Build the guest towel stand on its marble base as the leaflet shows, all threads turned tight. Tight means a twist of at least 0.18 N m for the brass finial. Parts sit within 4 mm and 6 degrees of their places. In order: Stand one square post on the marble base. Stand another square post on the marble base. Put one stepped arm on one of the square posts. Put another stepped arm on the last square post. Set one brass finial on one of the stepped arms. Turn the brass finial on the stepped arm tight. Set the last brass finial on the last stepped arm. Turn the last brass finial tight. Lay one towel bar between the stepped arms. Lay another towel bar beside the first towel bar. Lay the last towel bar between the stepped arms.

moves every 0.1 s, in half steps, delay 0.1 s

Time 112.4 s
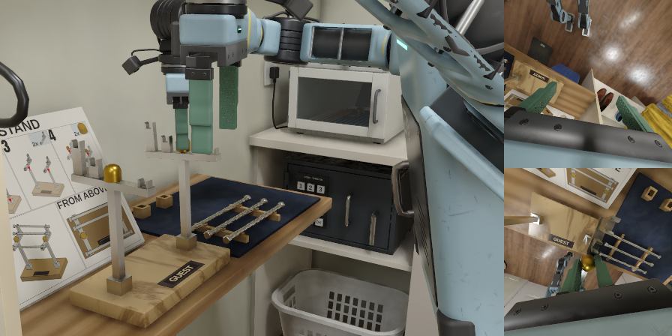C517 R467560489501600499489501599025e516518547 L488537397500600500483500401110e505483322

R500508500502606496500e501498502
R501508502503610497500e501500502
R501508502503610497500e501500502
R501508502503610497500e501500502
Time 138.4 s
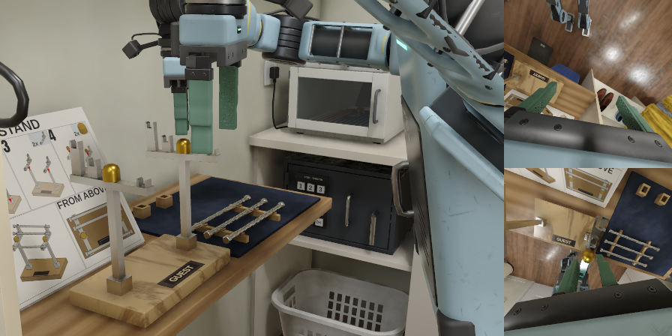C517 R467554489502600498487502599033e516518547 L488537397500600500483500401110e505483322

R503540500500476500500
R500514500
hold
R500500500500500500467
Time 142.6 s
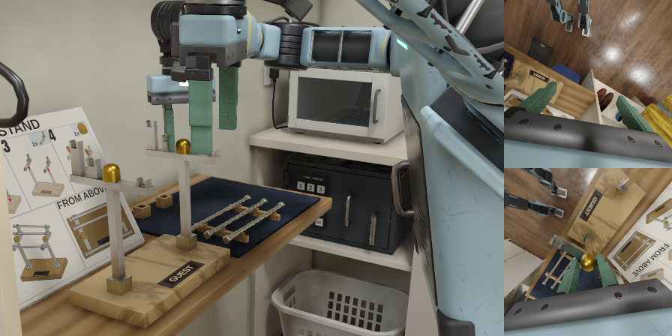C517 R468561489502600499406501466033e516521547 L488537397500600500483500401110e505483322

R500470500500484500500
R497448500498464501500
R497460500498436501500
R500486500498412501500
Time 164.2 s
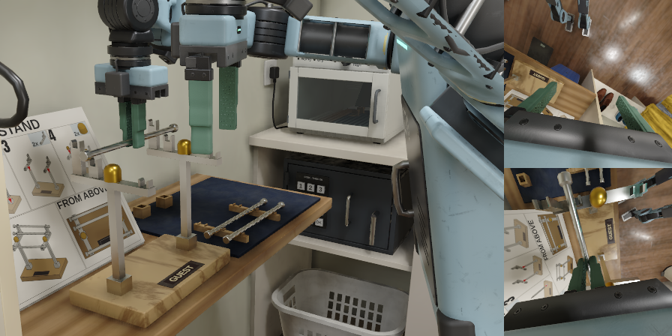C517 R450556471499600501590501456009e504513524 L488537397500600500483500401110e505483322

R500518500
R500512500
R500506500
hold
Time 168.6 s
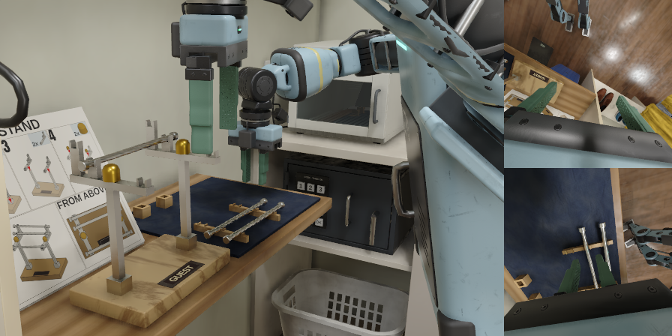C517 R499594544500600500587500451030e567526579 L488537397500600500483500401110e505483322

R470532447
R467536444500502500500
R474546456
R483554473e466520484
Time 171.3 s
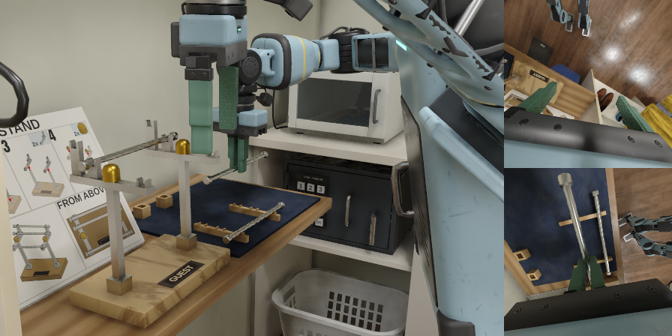C517 R491580530500600500587500451009e554525575 L488537397500600500483500401110e505483322

R483394483500498497500
R469406466
R454418450500498500500
R441440435
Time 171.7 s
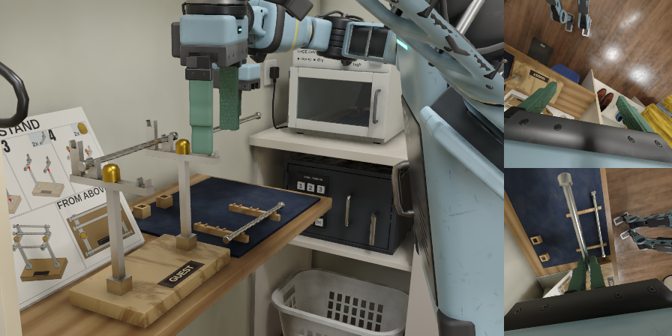C517 R486558525501600500588500452009e547517573 L488537397500600500483500401110e505483322

R433458425500498500500e415474443
R428468419e415474435
R428472419e422478430
R427476418e425482422
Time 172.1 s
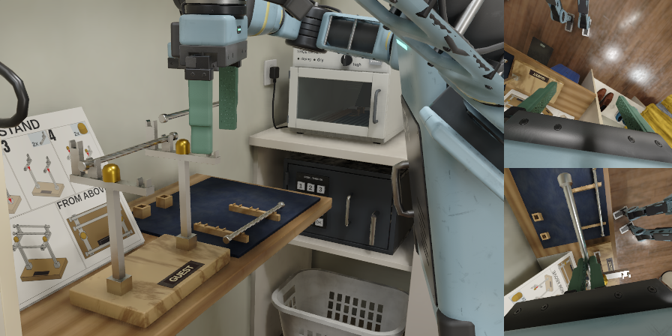C517 R471548508501600500588499453009e529512561 L488537397500600500483500401110e505483322

R427478418500498503500e431482417
R427482418e437482412
R427486418500498500500
R426488416
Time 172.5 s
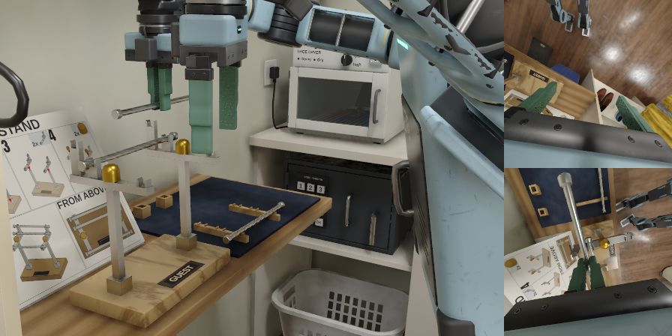C517 R456544490501600500589499454009e514508542 L488537397500600500483500401110e505483322

R430492421500498503500
R454512447
R478528477
R492528496
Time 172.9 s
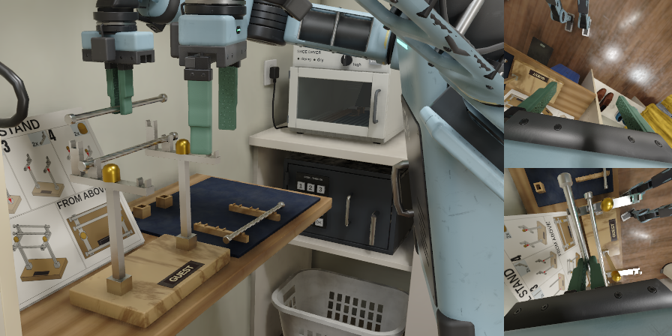C517 R444544476501600500589500455009e504506522 L488537397500600500483500401110e505483322

R498516501
hold
R500502500
hold
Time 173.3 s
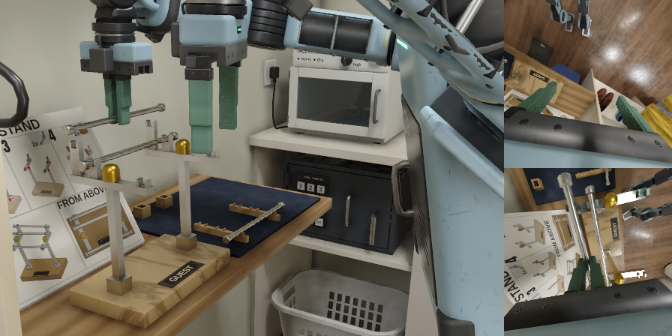C517 R443547476500600500589500455009e504508521 L488537397500600500483500401110e505483322

hold
hold
R496504498502498499500
R491508495503498500500
R492516496
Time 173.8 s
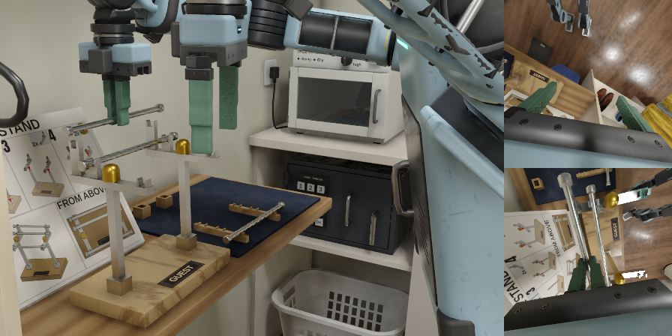C517 R443548475501600501590500455009e503508520 L488537397500600500483500401110e505483322

R496522498
R499524498
R500518500
R500512500
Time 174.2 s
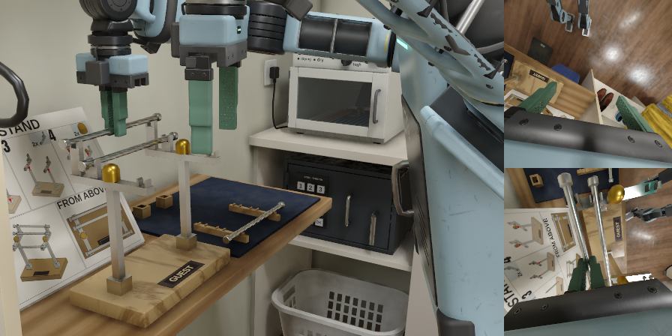C517 R441552475500600501589500455009e503511519 L488537397500600500483500401110e505483322

hold
R500504500
hold
hold
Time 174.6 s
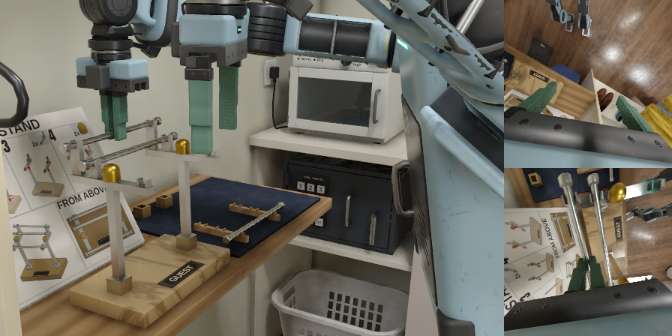C517 R441553475500600501589501455009e503512520 L488537397500600500483500401110e505483322

hold
R500500500500498500515
hold
R500500500502500499500
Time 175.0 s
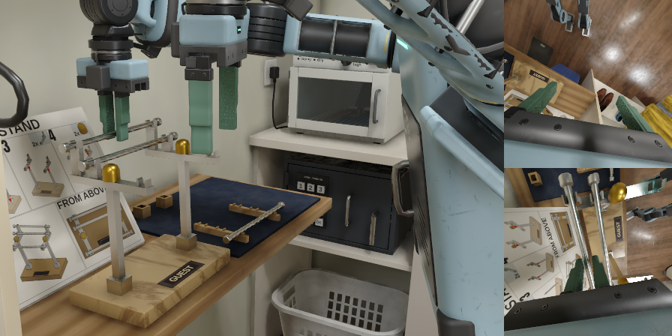C517 R441554475500600501590500456023e503512520 L488537397500600500483500401110e505483322

hold
hold
hold
R500490500
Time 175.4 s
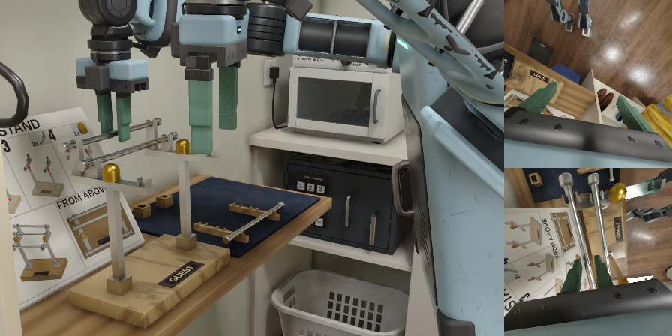C517 R441554475500600501590500456024e503512519 L488537397500600500483500401110e505483322

R501478502
R505460503e504472505
R515450509500500500506
R544468526500502500500
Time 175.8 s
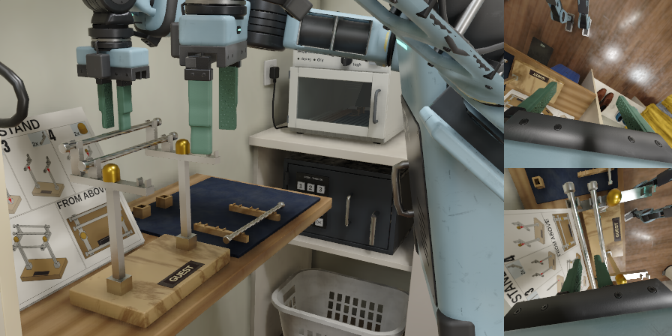C517 R442547476500600502590500456024e503509520 L488537397500600500483500401110e505483322

R574498543
R589518554
R591522557499502498500
R590526556e555516592
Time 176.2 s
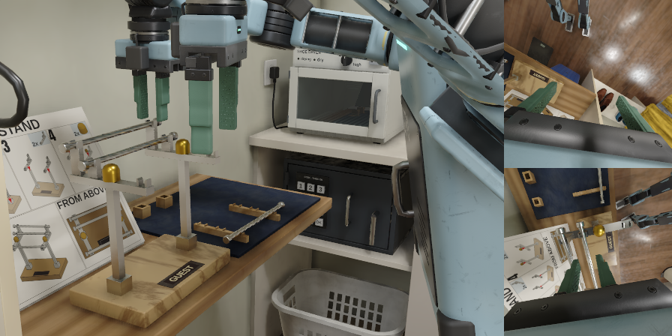C517 R458547485500600502589501455030e509509536 L488537397500600500483500401110e505483322

R588528557
R584532561499502498500
R581536563
R577542566
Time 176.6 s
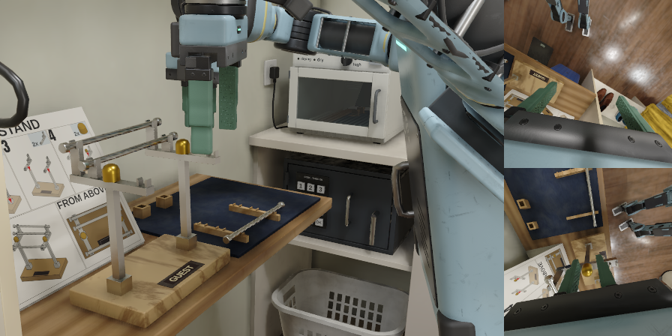C517 R476554498500600501589501454030e522513555 L488537397500600500483500401110e505483322

R572544568
R566548567499502498500
R563552570
R557556572
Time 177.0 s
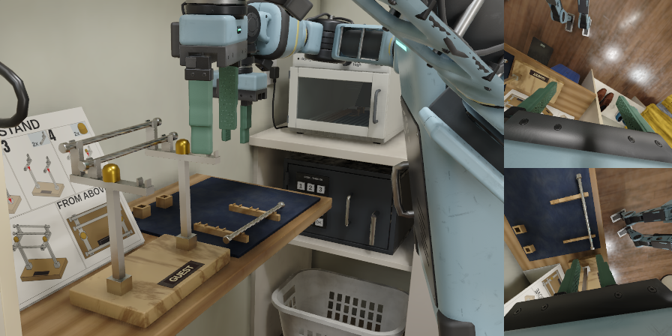C517 R492564513500600500588500453030e540519569 L488537397500600500483500401110e505483322

R553560573502502499500e590510537
R549562571
R546562571
R546564571500502500500
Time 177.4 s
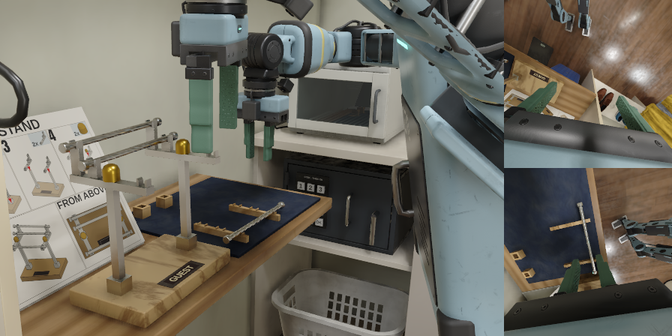C517 R503577529500600500588500452030e560522577 L488537397500600500483500401110e505483322

R542562569
R528554547
R512546518
R501528502
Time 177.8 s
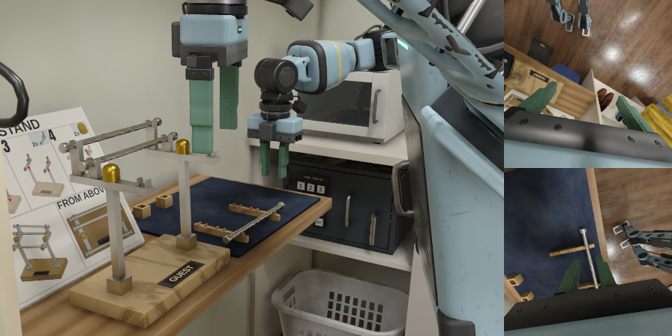C517 R510590541500600500587500451030e575523580 L488537397500600500483500401110e505483322

R499514498
R500506500
hold
hold
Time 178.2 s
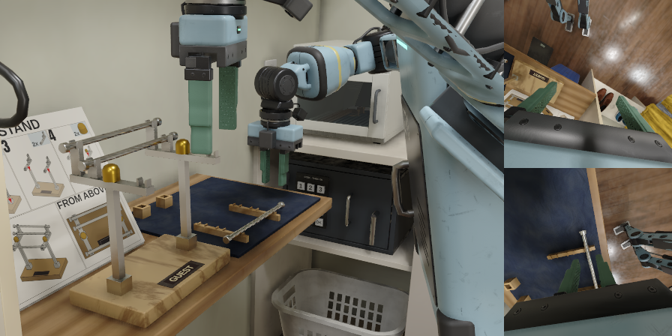C517 R510593541500600500587500451030e575524580 L488537397500600500483500401110e505483322

hold
hold
R495504494
R491508486
R484518471
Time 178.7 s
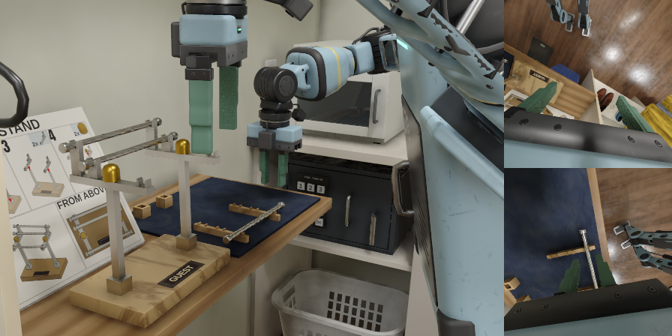C517 R509594540500600500587500451030e574524580 L488537397500600500483500401110e505483322

R474524459
R468530449500502500500
R467538444e436522482
R474548456e448522484
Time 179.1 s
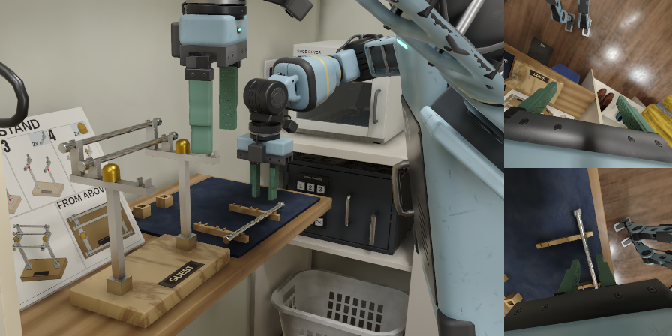C517 R504600530501600500587500450030e565529578 L488537397500600500483500401110e505483322

R483552473
R494546487
R497530497
R500520500
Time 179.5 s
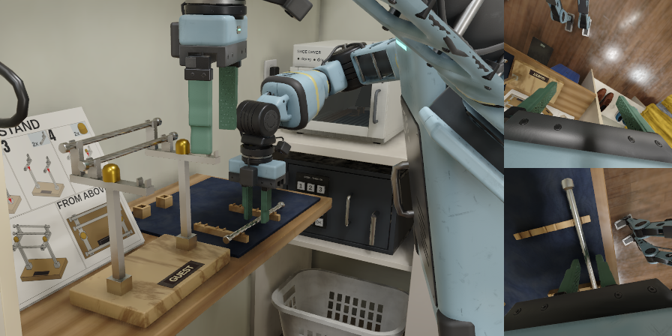C517 R500610525501600501587500450030e556533575 L488537397500600500483500401110e505483322

R501510502
hold
hold
R500500500500500500470
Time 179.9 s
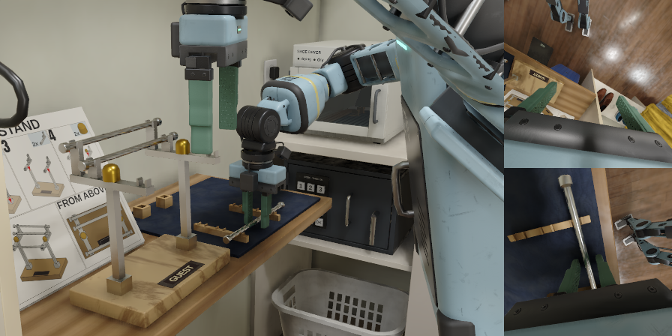C517 R501612525500600500587500450030e556535574 L488537397500600500483500401110e505483322

hold
hold
hold
hold
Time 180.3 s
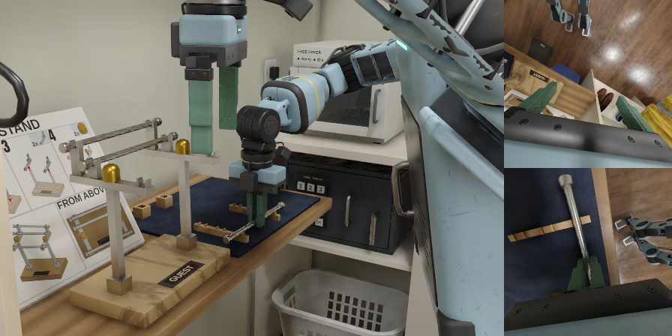C517 R500612525500600500587500450009e556535574 L488537397500600500483500401110e505483322

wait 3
R500492500
R500478497
R503456485
R505438468
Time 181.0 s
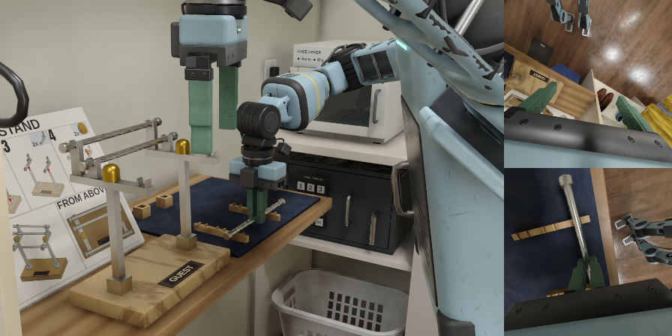C517 R501608525500600500587500450009e556534575 L488537397500600500483500401110e505483322

R510432443
R515438420499498498500
R516438409e443488477
R513438409499498498500e433484469
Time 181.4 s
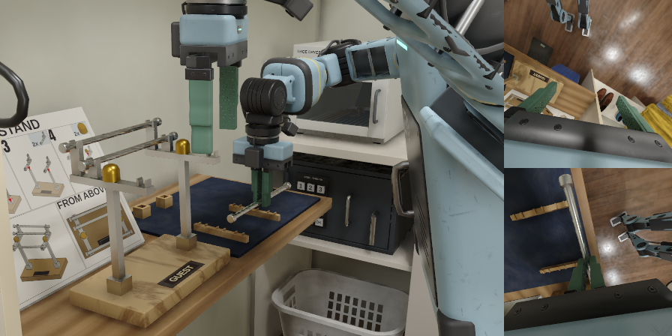C517 R503594511500600500587500451009e551532573 L488537397500600500483500401110e505483322

R507436411
R498434413500498500500
R489432418
R478430420500498500500
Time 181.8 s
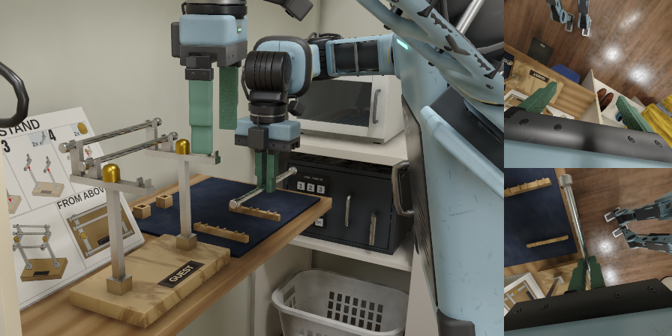C517 R504580492500600501588500452009e535528565 L488537397500600500483500401110e505483322

R467430426499498498500
R456428430
R445430439498498501500e445456436
R436432444e452454439
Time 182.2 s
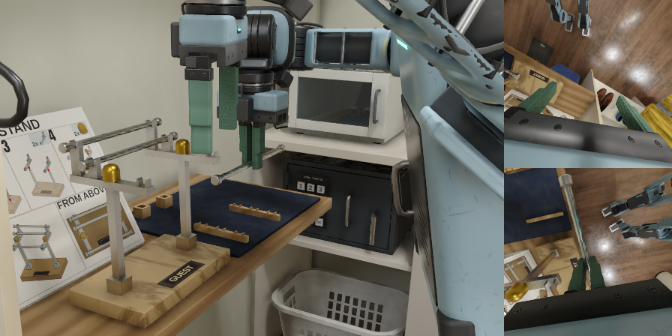C517 R497564476501600500588499453009e519522551 L488537397500600500483500401110e505483322

R429434452500498500500
R423434457500498500500
R420434460e473448439
R427444465500498503500e481440443
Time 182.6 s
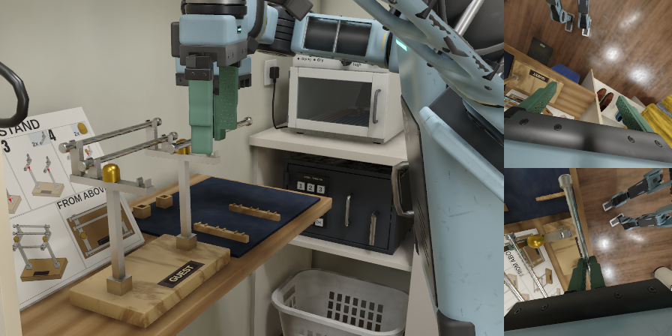C517 R481549465501600500589499454009e510512537 L488537397500600500483500401110e505483322

R448476475e487466462
R473512489e492500484
R492522499500500500500
R498510501
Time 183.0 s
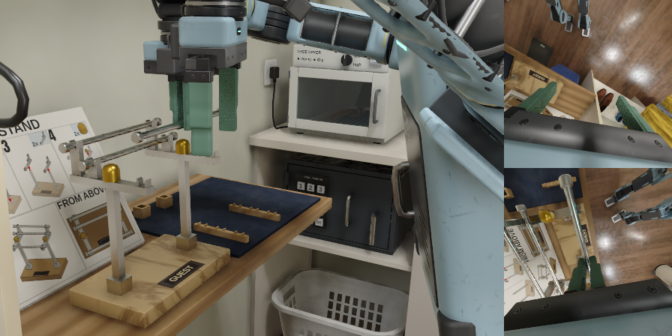C517 R472546461501600500589500455009e506506528 L488537397500600500483500401110e505483322

hold
hold
hold
hold
hold
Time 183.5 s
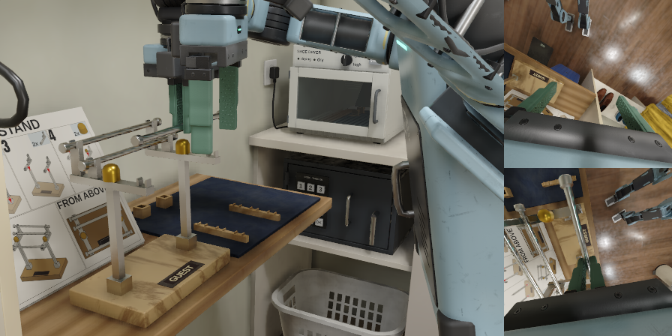C517 R472547461501600500589500455009e506506528 L488537397500600500483500401110e505483322

R500506500
R500514500
R498528501
R496538501
R496544501500500503500
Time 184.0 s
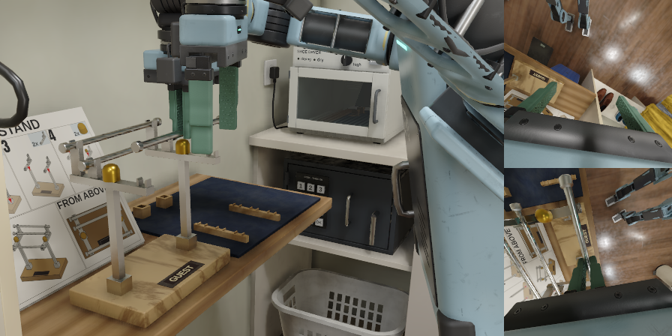C517 R472550461501600500589500455009e506508529 L488537397500600500483500401110e505483322

R497544500
R498538501
R500530500
R500522500
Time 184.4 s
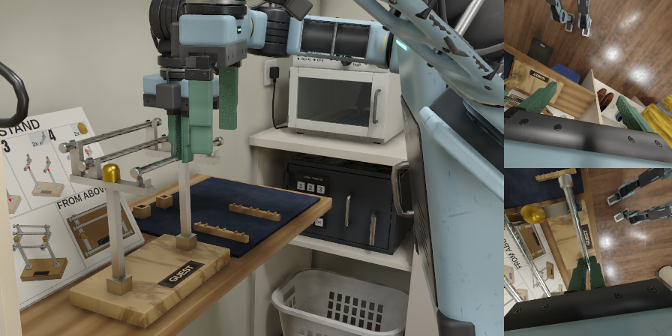C517 R471560461499600500589501455009e506513530 L488537397500600500483500401110e505483322

R500516500
R500508500
R500506500
hold
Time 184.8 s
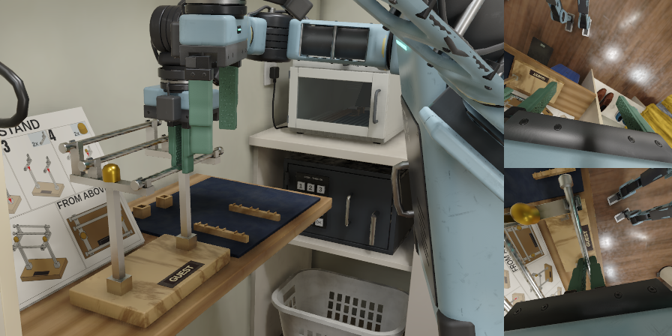C517 R471563461499600500589501455009e506515530 L488537397500600500483500401110e505483322

hold
R500502500
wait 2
R500502500
R502502499
R506504498
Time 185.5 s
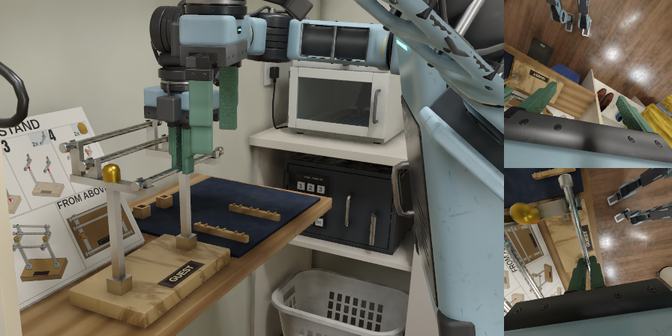C517 R471563461499600500589501455009e506515530 L488537397500600500483500401110e505483322

R507504496
R507504496
R507504496
R507502496
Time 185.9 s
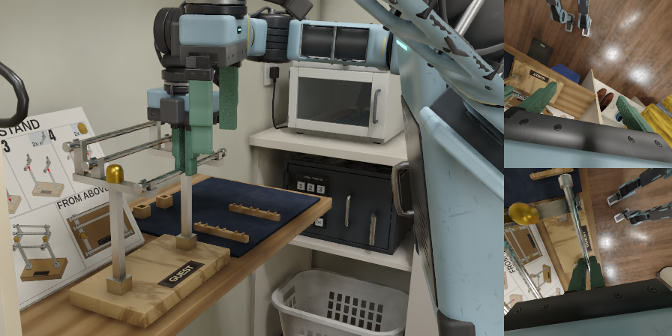C517 R472564460499600500589501455009e506516530 L488537397500600500483500401110e505483322

R505502496500500500510
R502500499500500500506
R500500500
hold
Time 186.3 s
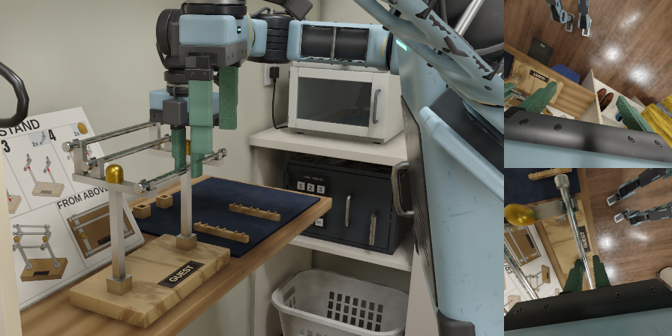C517 R473564460499600501589501455015e506516530 L488537397500600500483500401110e505483322

hold
R498500501
R496498501
R494498502
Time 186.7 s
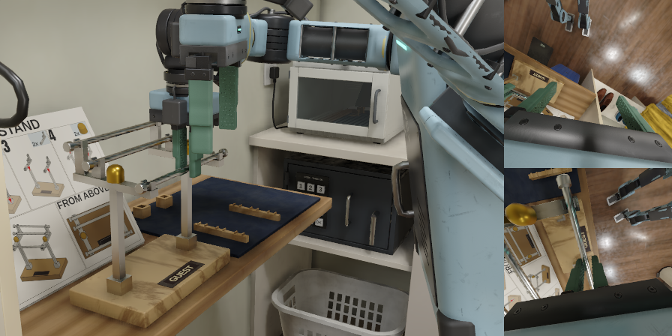C517 R473564460499600500589501455015e506516530 L488537397500600500483500401110e505483322

hold
R497500503
R497500503
hold
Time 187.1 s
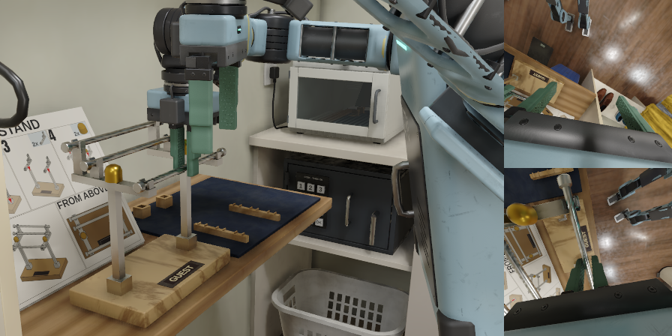C517 R472564460499600500589501455015e506516530 L488537397500600500483500401110e505483322

R498500501
hold
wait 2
R500500500500498500511
hold
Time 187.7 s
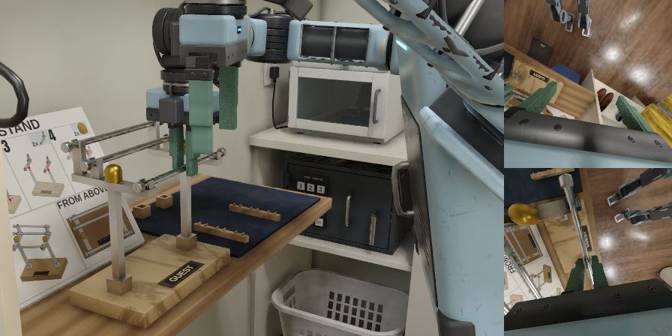C517 R472564461499600500589501455015e506516530 L488537397500600500483500401110e505483322

hold
hold
R499496498
R499490498e500488500
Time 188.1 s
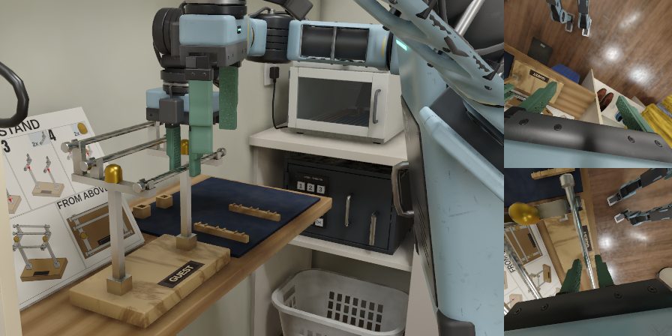C517 R472564461499600500590501456026e506516530 L488537397500600500483500401110e505483322

R500478500e501482502
R501466502e503480500
R506456513500502500515e508476509
R515452531
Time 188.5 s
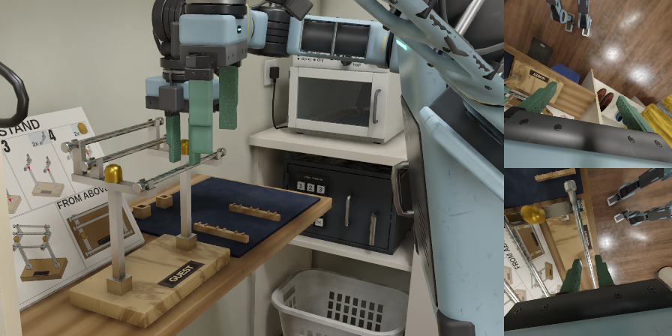C517 R472558461499600500590501456026e506513530 L488537397500600500483500401110e505483322

R521458545500500500527
R522462549
R520472540500500500505
R513484525
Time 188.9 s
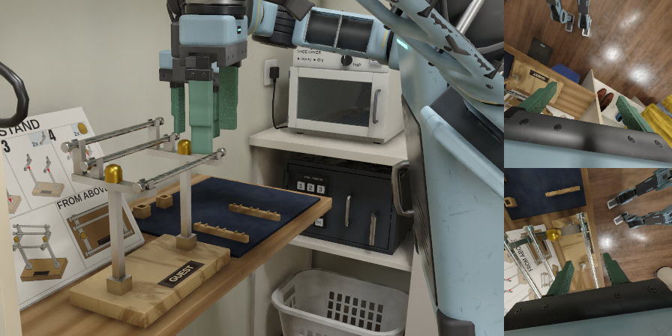C517 R476549470499600500589501455060e510508537 L488537397500600500483500401110e505483322

R506490513
hold
hold
hold
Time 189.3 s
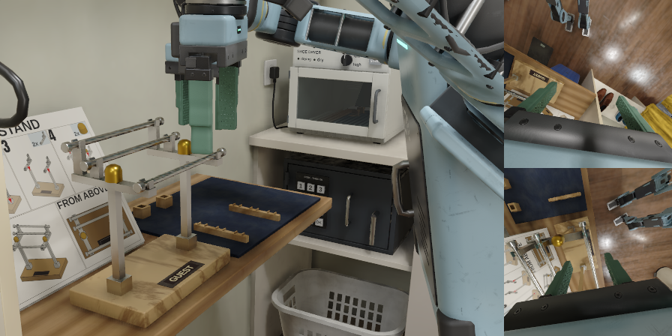C517 R478547473499600500589501455060e513507541 L488537397500600500483500401110e505483322

hold
hold
hold
hold
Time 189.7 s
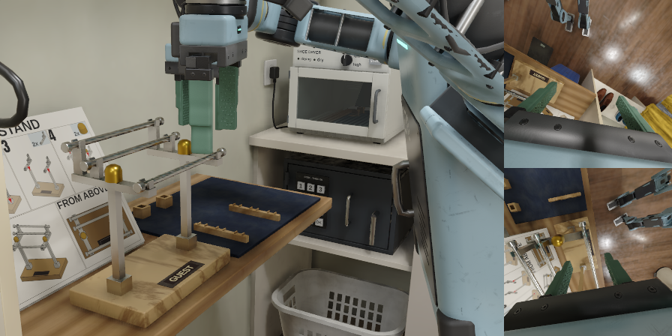C517 R478547473499600500589501455060e512507541 L488537397500600500483500401110e505483322

hold
hold
hold
hold
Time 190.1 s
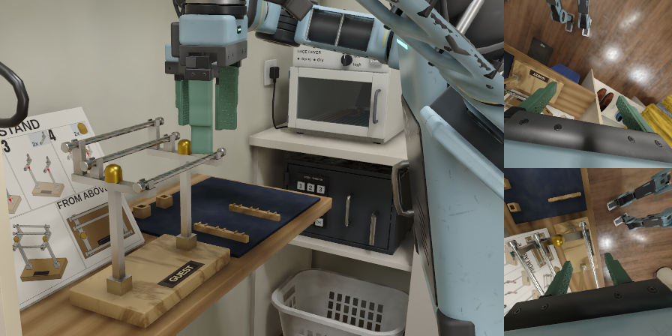C517 R478547473499600500589501455060e512507541 L488537397500600500483500401110e505483322

done
